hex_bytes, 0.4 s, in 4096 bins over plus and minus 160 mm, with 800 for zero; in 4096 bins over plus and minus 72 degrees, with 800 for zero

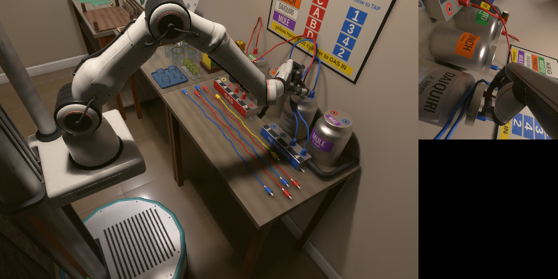R 406 643 929, 92 34 21, -19 -9 98, 1, tips 23 51 153, 26 82 156, 9 64 89, -14 61 79, -31 60 72. Base. Camera 866, 2 72 69, 100 -2 0

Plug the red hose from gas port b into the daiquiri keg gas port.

78182E7C9800800800FB47D17338507D88E3872800800800800800800800800800800800800
